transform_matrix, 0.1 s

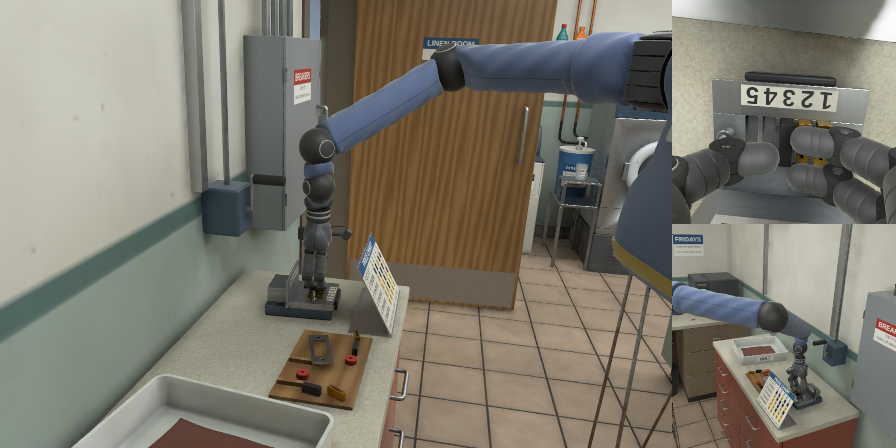R 692 -560 72, 0 -6 -100, 14 99 -6, 6, tips 0 -15 158, 15 14 160, -15 14 160. Camera 676 745 650, -2 -95 -30, -100 1 3
matrix: -0.990 0.138 -0.001 0.692 0.138 0.989 -0.055 -0.560 -0.006 -0.055 -0.998 0.072; gripper: 0.006; thumb: 0.000 -0.015 0.158; index: 0.015 0.014 0.160; middle: -0.015 0.014 0.160

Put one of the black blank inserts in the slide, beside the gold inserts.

matrix: -0.990 0.138 -0.004 0.690 0.138 0.989 -0.059 -0.559 -0.004 -0.059 -0.998 0.070; gripper: 0.000; thumb: 0.000 -0.011 0.158; index: 0.015 0.009 0.160; middle: -0.015 0.009 0.160
